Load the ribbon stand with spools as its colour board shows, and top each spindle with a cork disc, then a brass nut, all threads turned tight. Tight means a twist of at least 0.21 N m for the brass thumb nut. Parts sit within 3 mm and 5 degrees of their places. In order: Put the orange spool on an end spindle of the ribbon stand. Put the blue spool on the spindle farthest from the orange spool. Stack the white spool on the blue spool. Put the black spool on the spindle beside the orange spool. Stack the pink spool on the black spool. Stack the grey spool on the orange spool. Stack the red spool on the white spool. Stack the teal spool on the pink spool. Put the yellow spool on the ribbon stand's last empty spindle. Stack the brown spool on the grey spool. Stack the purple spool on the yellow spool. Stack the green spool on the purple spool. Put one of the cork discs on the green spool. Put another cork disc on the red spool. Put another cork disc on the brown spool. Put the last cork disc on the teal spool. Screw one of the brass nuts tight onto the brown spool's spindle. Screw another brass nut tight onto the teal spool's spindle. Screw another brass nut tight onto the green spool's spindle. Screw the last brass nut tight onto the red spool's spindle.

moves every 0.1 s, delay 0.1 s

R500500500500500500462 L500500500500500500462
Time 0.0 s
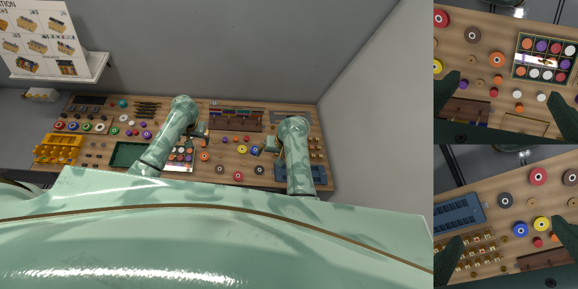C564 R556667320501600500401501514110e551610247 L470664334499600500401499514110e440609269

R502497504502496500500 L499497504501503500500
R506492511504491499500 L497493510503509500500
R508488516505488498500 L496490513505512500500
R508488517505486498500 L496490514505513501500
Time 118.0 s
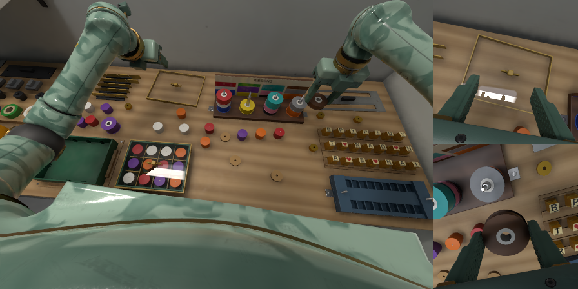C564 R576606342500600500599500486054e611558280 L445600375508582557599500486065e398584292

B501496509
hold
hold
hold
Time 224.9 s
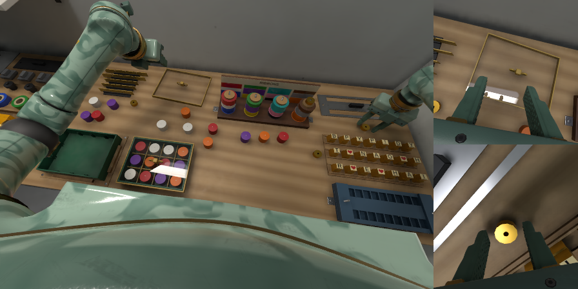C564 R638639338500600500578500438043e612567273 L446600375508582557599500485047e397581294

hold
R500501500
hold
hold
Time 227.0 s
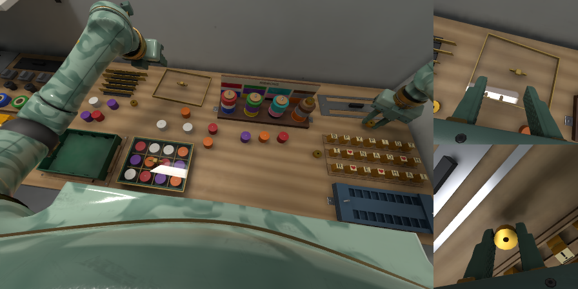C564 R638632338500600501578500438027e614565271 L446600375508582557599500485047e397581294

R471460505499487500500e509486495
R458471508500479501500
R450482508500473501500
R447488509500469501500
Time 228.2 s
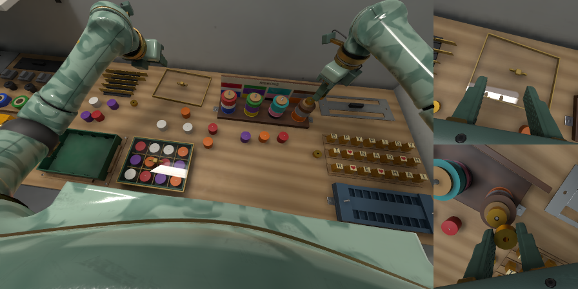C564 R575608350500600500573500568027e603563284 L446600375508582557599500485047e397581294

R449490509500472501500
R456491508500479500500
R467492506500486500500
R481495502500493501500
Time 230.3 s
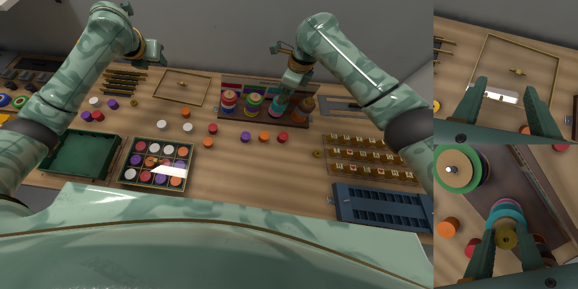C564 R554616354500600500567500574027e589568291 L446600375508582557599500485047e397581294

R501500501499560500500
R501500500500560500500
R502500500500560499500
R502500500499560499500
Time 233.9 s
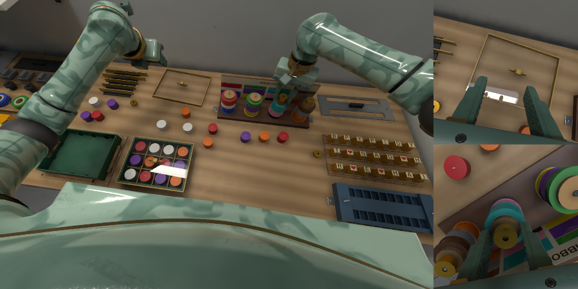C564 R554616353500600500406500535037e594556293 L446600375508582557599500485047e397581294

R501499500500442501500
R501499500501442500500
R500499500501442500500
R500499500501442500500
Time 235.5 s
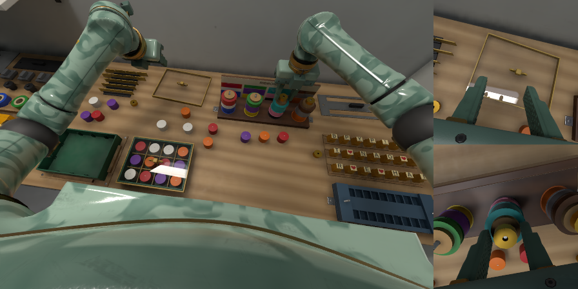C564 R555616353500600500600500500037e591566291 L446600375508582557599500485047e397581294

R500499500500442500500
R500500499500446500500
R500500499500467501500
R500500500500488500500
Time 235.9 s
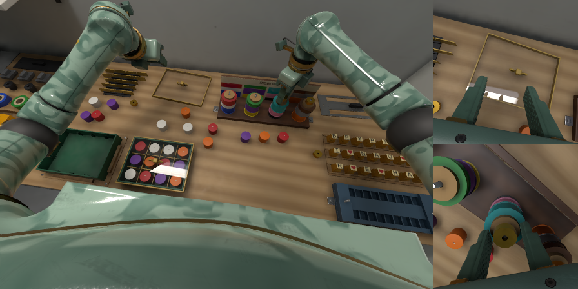C564 R555616353500600500566500575037e589568290 L446600375508582557599500485047e397581294

R500499500
hold
R500499499500501500483
hold
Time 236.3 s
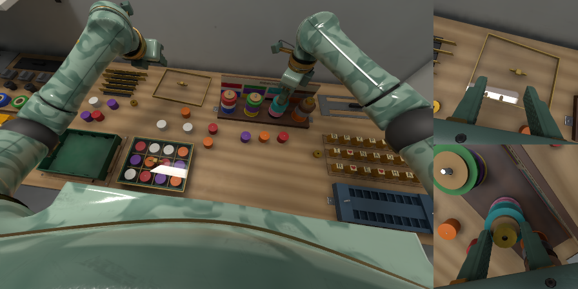C564 R555616353500600500557500582034e589568290 L446600375508582557599500485047e397581294

hold
hold
R501500500501504500500
R501500500500524500490
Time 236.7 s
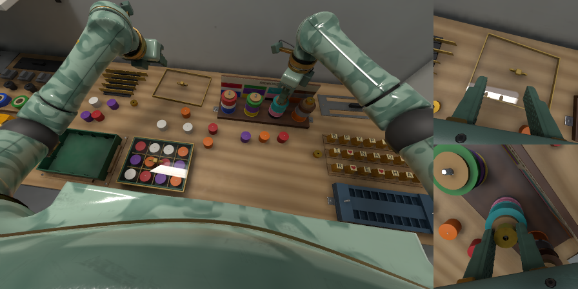C564 R554616353500600500558500581027e589568291 L446600375508582557599500485047e397581294

R501500500500546500500
R501500500500556499500
R501500500499557499500
R501500500499558499500
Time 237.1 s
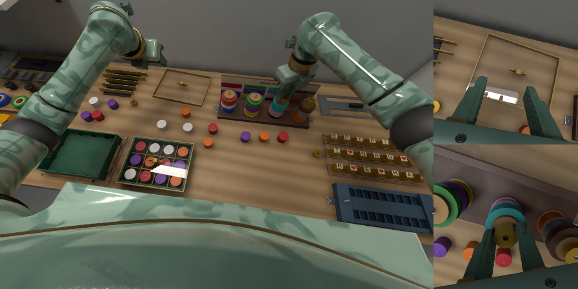C564 R554616353500600500598500518027e590566291 L446600375508582557599500485047e397581294

R501500500500558499500
R501500500500558499500
R501500500499558499500
R500500500499558499500
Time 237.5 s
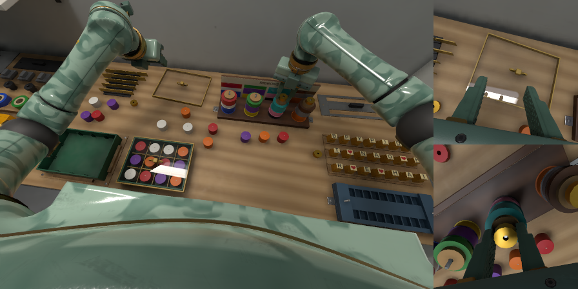C564 R554616354500600500577500437027e592564291 L446600375508582557599500485047e397581294

R500500500499558499500
R500500500500558499500
R500500500499559499500
R500500500499558500500
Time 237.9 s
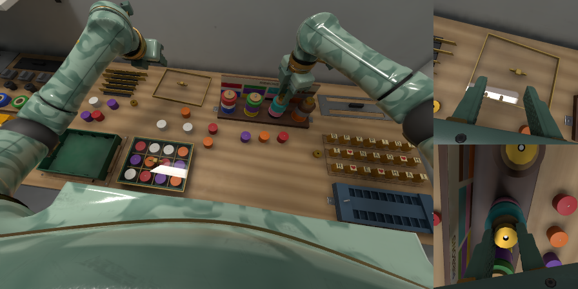C564 R554616354500600500512500401027e592562292 L446600375508582557599500485047e397581294

R500500500499558500500
R500500500499558500500e500497501
R500500500499558499500
R500500500499558499500
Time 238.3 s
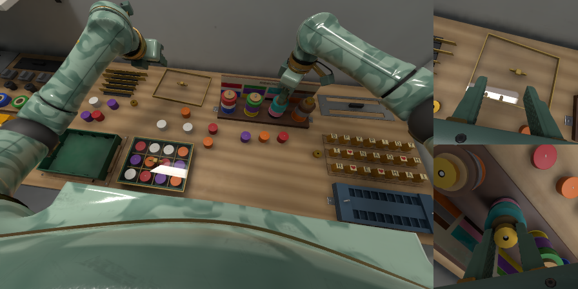C564 R554616353500600500432500427027e593560292 L446600375508582557599500485047e397581294

R500500500500558500500
R500500500500558500500
R500500500500558499500
R501500500500557499500
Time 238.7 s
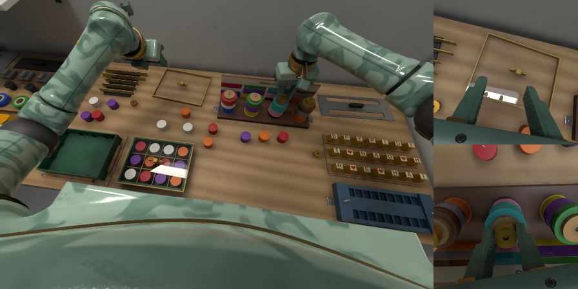C564 R554616353500600500401500516027e594557293 L446600375508582557599500485047e397581294

R501500500500557499500
R501500500499558499500
R501500500499558500500
R501500500500557499500
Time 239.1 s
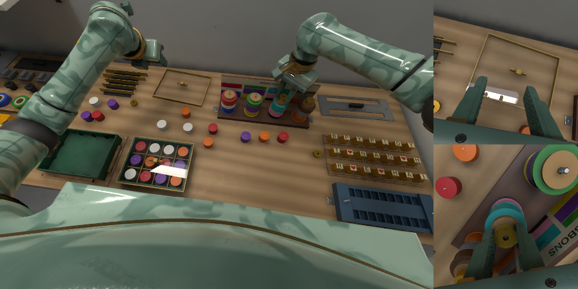C564 R554616353499600500448500585027e594554294 L446600375508582557599500485047e397581294

R501500500500554499500
R501500500500534499500
hold
hold
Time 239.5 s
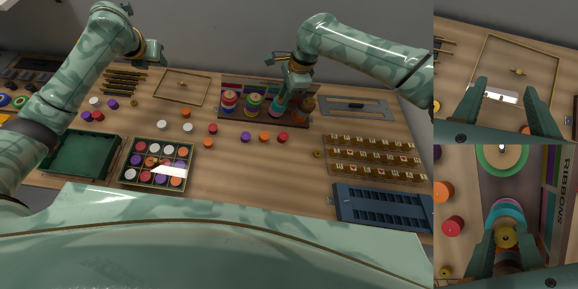C564 R554616354500600500497500600027e595552294 L446600375508582557599500485047e397581294

R501500500500500500500
R501500500500500500510
hold
hold
hold
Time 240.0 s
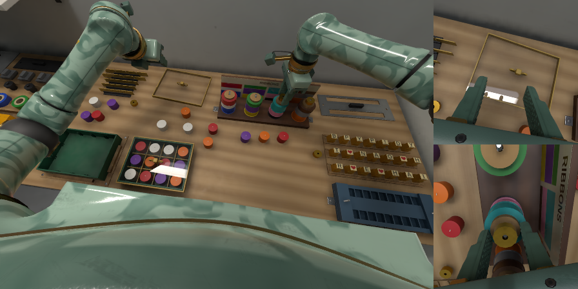C564 R555616354500600500498500600037e595552294 L446600375508582557599500485047e397581294

R499499499500495500500
R499499499500475500500
R500500499500454500500
R500500500500444500500
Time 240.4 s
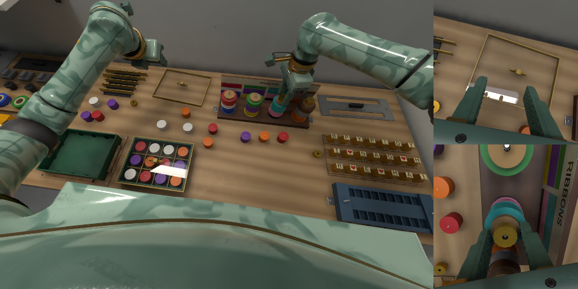C564 R555616353500600500472500596037e594553294 L446600375508582557599500485047e397581294

R500499500500442501500
R500499500500442501500
R500500499501442500500
R500500499501442500500
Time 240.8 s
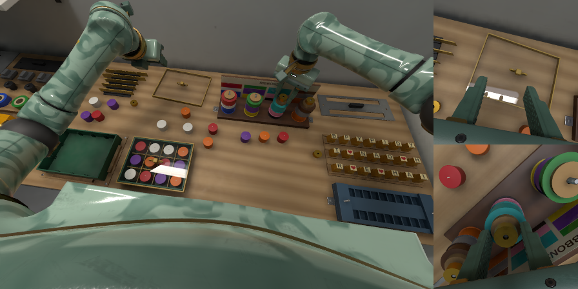C564 R555616354500600500414500550037e594555293 L446600375508582557599500485047e397581294

R500500500500442500500
R500499500500442501500
R500499499501442501500
R500499499501442500500
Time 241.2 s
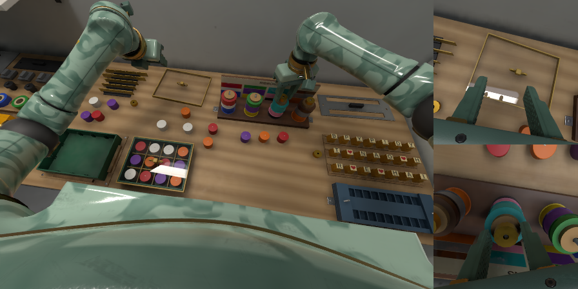C564 R555616353500600500410500456037e593559292 L446600375508582557599500485047e397581294

R500500500501442500500
R500500500500442500500
R500499500500442500500
R500499500501442500500
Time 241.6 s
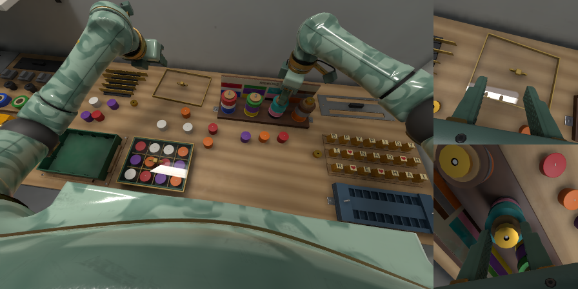C564 R555616354500600500477500403037e592562292 L446600375508582557599500485047e397581294

R500500499501441501500
R499500499500442501500
R500500500501442500500
R500500500501442500500
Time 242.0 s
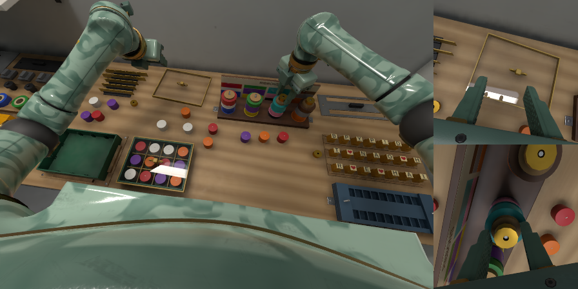C564 R554616354500600500560500420037e591564291 L446600375508582557599500485047e397581294

R500499499501442500500
R500499500501442500500
R500500500500442501500
R500500500500442501500
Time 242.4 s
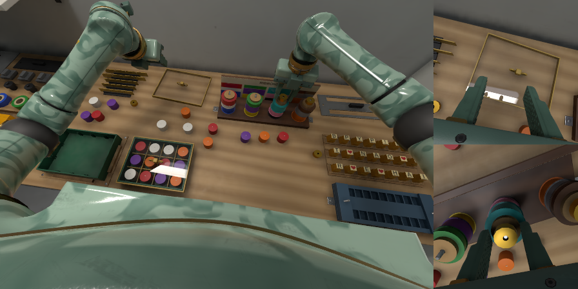C564 R554616354500600500600500495037e590566291 L446600375508582557599500485047e397581294

R500499499501442500500
R500499499501442500500
R500500499500446500500
R500500500500466501500
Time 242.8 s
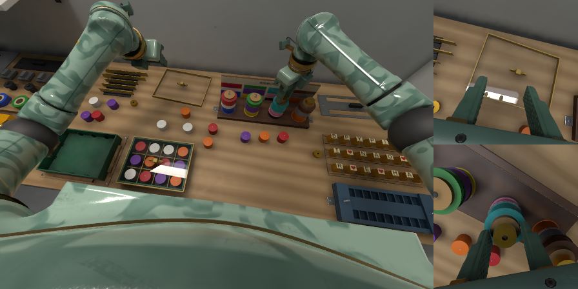C564 R555616354500600500575500566037e589568291 L446600375508582557599500485047e397581294

hold
hold
hold
R500499499500500500483
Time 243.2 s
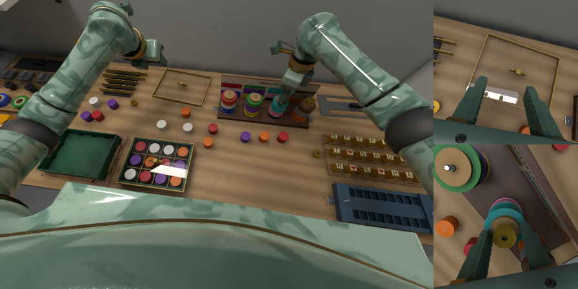C564 R554616354500600500552501585037e589569290 L446600375508582557599500485047e397581294

hold
hold
hold
R501499501500513499492
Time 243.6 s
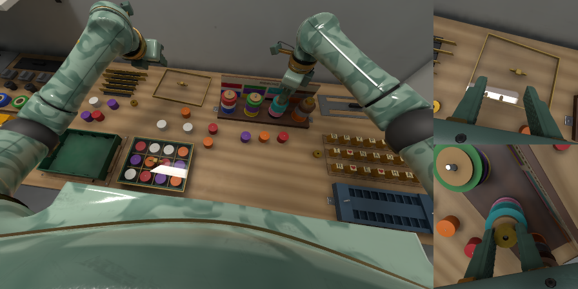C564 R554616353499600500552501585026e589569290 L446600375508582557599500485047e397581294

R501499501500537499500
R501499500500553499500
R501499500500558499500
R501499500500559499500
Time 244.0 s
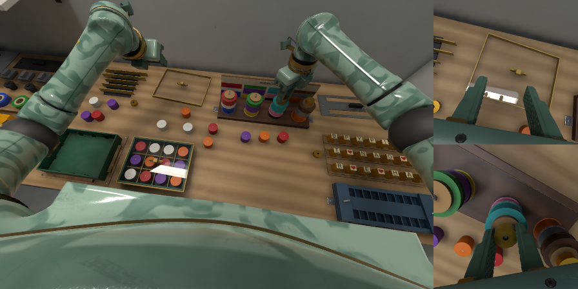C564 R554616353500600500594500534026e590567291 L446600375508582557599500485047e397581294

R501499500500560499500
R501499500499559499500
R501499500499559499500
R501499500500559499500e501497501
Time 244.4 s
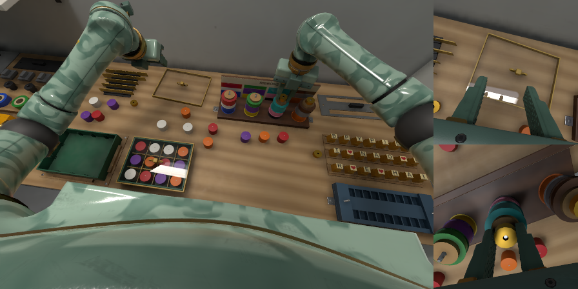C564 R554617353500600500586500449026e591564291 L446600375508582557599500485047e397581294

R501499500500559499500
R501499500499559499500
R501499500499559499500
R501499500499559499500
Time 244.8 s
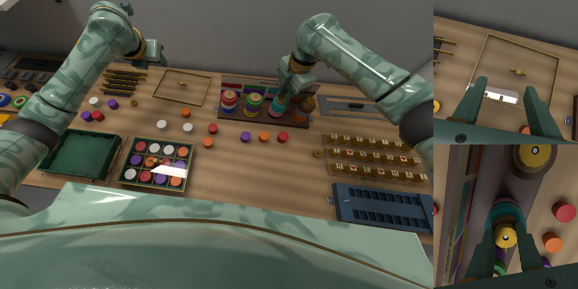C564 R554617353500600500514500401026e592563292 L446600375508582557599500485047e397581294

R501499500499558499500
R501499500499558499500
R501499500499559499500
R501499500499558499500
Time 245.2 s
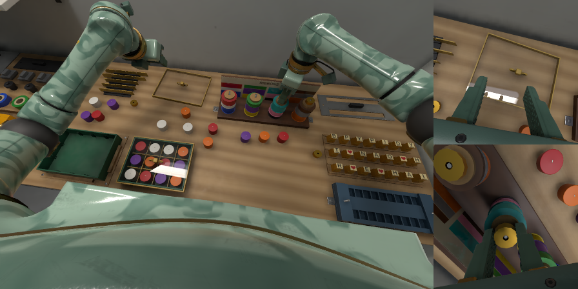C564 R554617354500600500441500419026e593561292 L446600375508582557599500485047e397581294

R501499500499558500500
R501499500499559500500
R501500500499559500500
R501500500499559499500
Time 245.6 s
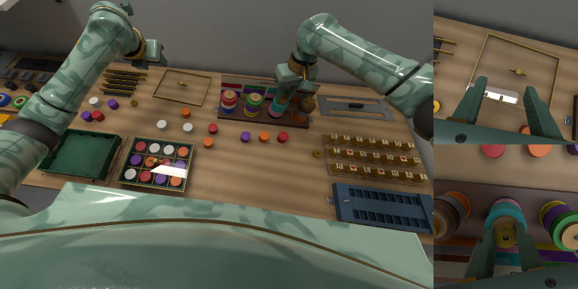C564 R554617354500600500400500504026e594557293 L446600375508582557599500485047e397581294

R501500500499559499500
R501500500500559499500
R501500500500558499500
R501500500500559499500
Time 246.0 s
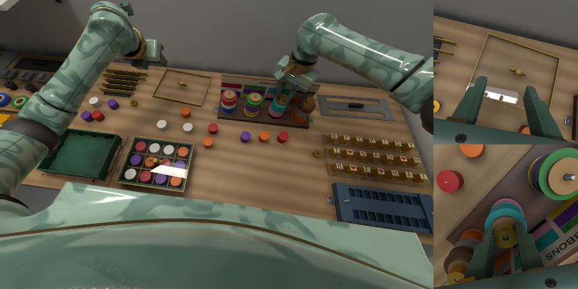C564 R554617354500600500440500580026e594554294 L446600375508582557599500485047e397581294

R501500500499559499500
R501500500499545499500
R501500500499522499500
hold
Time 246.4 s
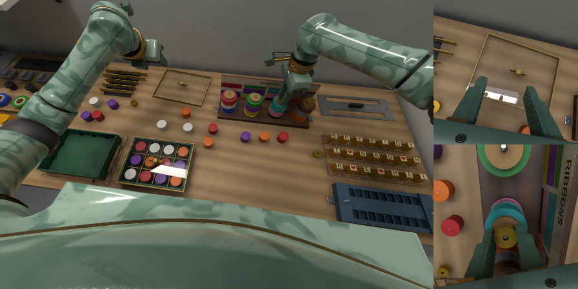C564 R554617354500600500499500600026e595552294 L446600375508582557599500485047e397581294

hold
R501499500500499500512
hold
hold
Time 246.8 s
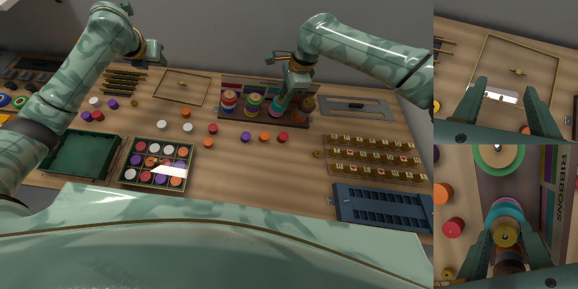C564 R555617354499600500499500600038e595552294 L446600375508582557599500485047e397581294

R499500499
R499500499500496500500
R499500499500476500500
R500500500500454500500
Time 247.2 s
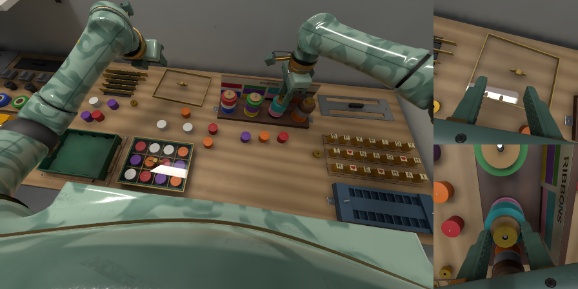C564 R554617354500600500484500599038e594552294 L446600375508582557599500485047e397581294

R500500500501444500500
R500499500501442501500
R500499499500442500500
R500500499500442500500
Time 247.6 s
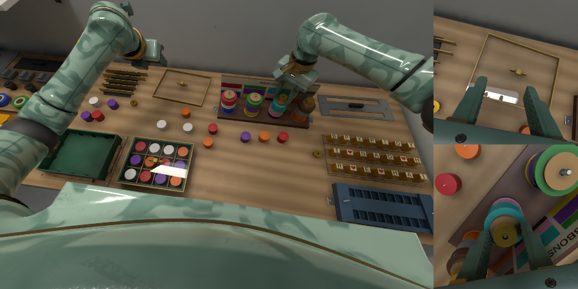C564 R555617354500600500421500561038e594555294 L446600375508582557599500485047e397581294

R500499500501441500500
R500500500501441501500
R500500499500442500500
R500500499500442500500
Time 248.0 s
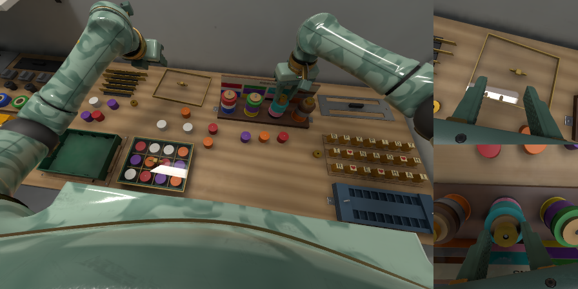C564 R554617354500600500406500467038e593558293 L446600375508582557599500485047e397581294

R500499500501442500500
R500499500501442500500
R500500499500442500500
R500500499500442501500
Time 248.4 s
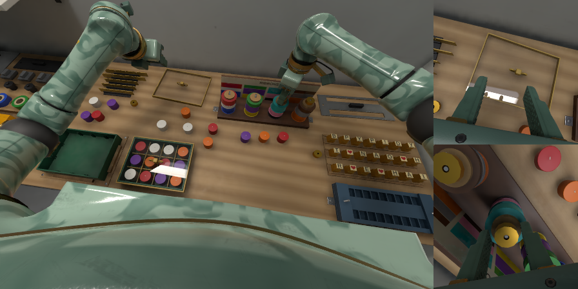C564 R554617354500600500455500411038e593560292 L446600375508582557599500485047e397581294

R500499500501442501500
R500499500501441500500
R500499500501441500500
R500500500500442500500
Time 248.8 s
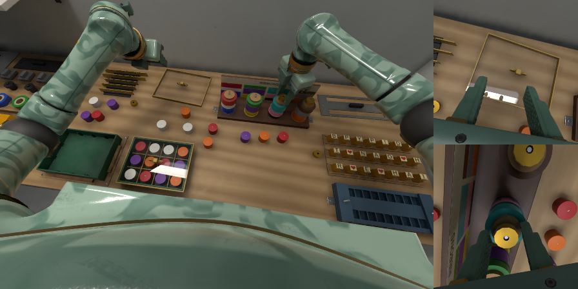C564 R554616354500600500541500409038e592563292 L446600375508582557599500485047e397581294

R500500499500442500500
R500500499501442501500
R500499500501442501500
R500499500501441500500
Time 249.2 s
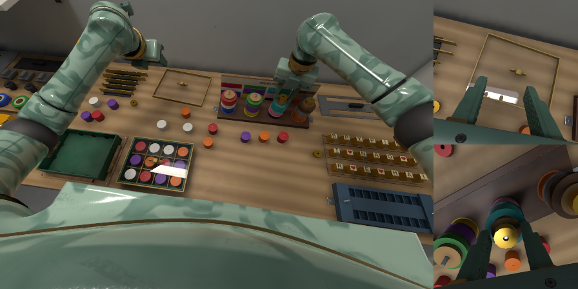C564 R554617354500600500599500484038e591566291 L446600375508582557599500485047e397581294

R500499500501442500500
R500500499501442500500
R500500499500442501500
R500500499500445500500
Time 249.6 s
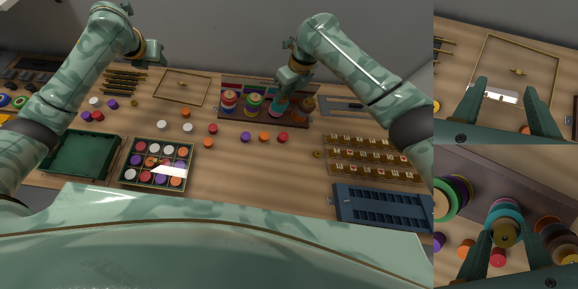C564 R555617354500600500576500565038e590568291 L446600375508582557599500485047e397581294

R500499500500466500500
R500499500500488500500
hold
hold
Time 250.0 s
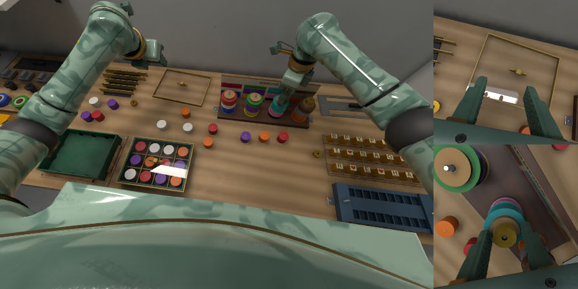C564 R555617354500600500552500585038e589568291 L446600375508582557599500485047e397581294

R500500499500500500483
hold
hold
hold
R501499500501505500500
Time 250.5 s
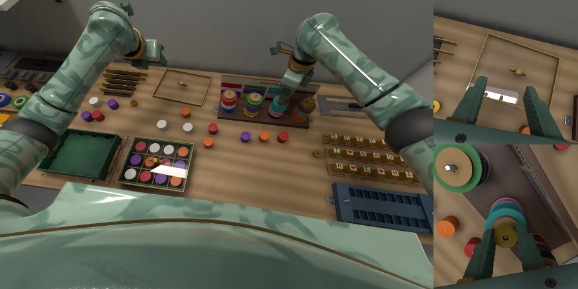C564 R554617353500600499552501585027e589568291 L446600375508582557599500485047e397581294

R501500500500525500490
R501500500500546499500
R500500500500556499500
R500500500499559500500
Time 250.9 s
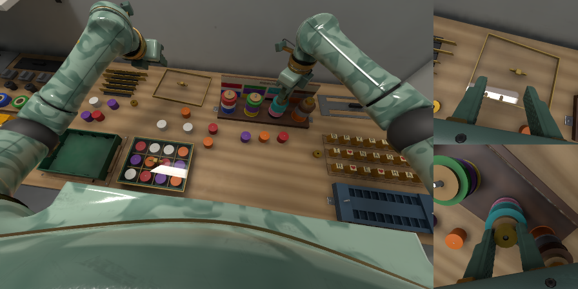C564 R554617354500600500585500553027e590567291 L446600375508582557599500485047e397581294

R500500500499559500500
R500500500499558499500e500498501
R500500500500558499500
R500500500500559499500
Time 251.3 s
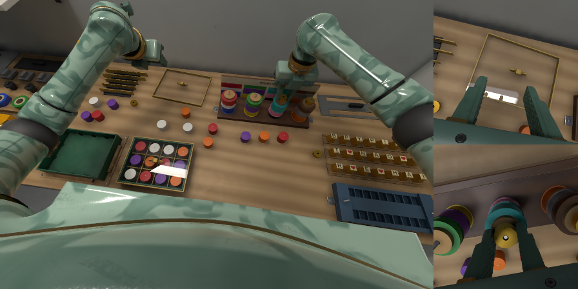C564 R554617354500600500595500468027e591566291 L446600375508582557599500485047e397581294

R500500500500558500500
R500500500499559500500
R500500500499559500500
R500500500499558499500
